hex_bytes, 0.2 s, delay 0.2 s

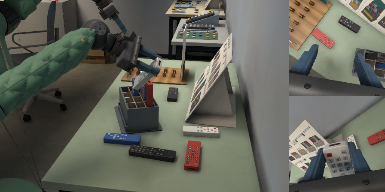R 36 330 1017, 86 49 16, -15 54 -83, 42. L -90 311 1462, 54 83 12, 20 1 -98, 68. Base. Camera 617, 0 39 92, 100 0 0

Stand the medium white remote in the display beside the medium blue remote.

65B5E57978B09905C1B4D8007F57FF800800800622800800800
